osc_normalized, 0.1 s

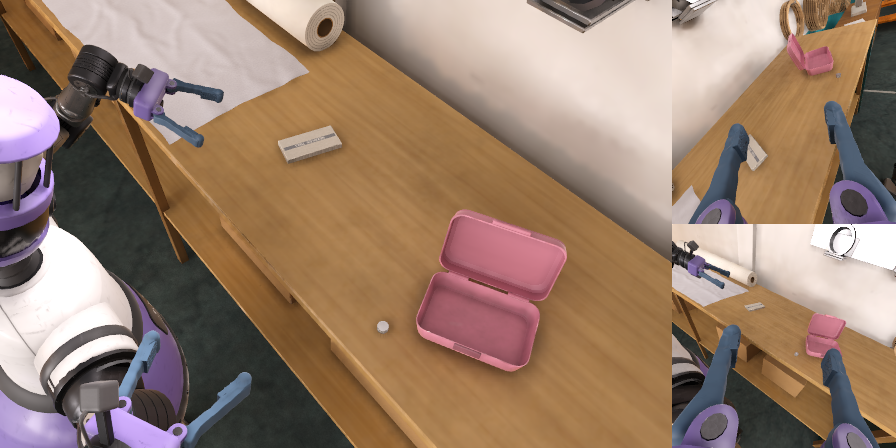R 152 -325 391, 85 44 -29, 45 -89 -4, 100. L 429 140 266, 60 -72 -36, -79 -60 -12, 94. Camera 116 -606 970, 39 46 -80, 77 -64 0

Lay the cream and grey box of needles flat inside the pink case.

[0.000, 0.000, 0.000, 0.000, 0.000, 0.000, -1.00, 0.116, 0.018, -0.090, 0.023, 0.066, 0.070, -0.88]
